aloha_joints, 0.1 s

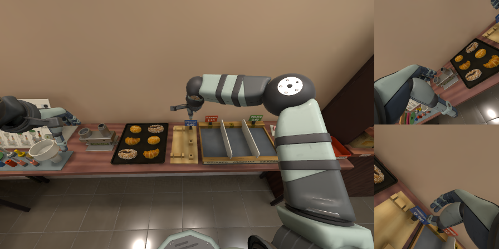R joints 122 18 54 84 60 4 -13, 621 -152 128, 1 0 -100, 97 -23 1, 16, tips 13 25 104, 20 53 105, 5 54 105, -8 34 55. L joints 158 50 56 117 74 -13 -28, 458 251 280, 0 1 -100, -100 0 0, 81, tips 13 10 103, 18 -89 104, 3 -89 105, -11 -90 102. Torso joints 596. Base. Camera 133 -18 581, 68 -16 -71, -23 -97 0
[2.762, 0.870, 0.986, 2.033, 1.288, -0.234, -0.481, 1.00, 0.013, 0.010, 0.103, 0.018, -0.089, 0.104, 0.003, -0.089, 0.105, -0.011, -0.090, 0.102, 2.129, 0.321, 0.950, 1.460, 1.049, 0.070, -0.220, 0.19, 0.013, 0.025, 0.104, 0.020, 0.053, 0.105, 0.005, 0.054, 0.105, -0.008, 0.034, 0.055, 0.596, 0.000, 0.000, 0.000]

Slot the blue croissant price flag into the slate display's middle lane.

[2.762, 0.870, 0.986, 2.033, 1.288, -0.234, -0.481, 1.00, 0.013, 0.010, 0.103, 0.018, -0.089, 0.104, 0.003, -0.089, 0.105, -0.011, -0.090, 0.102, 2.122, 0.322, 0.947, 1.462, 1.044, 0.077, -0.217, 0.20, 0.013, 0.025, 0.104, 0.020, 0.053, 0.105, 0.005, 0.054, 0.106, -0.008, 0.034, 0.055, 0.596, 0.000, 0.000, 0.000]
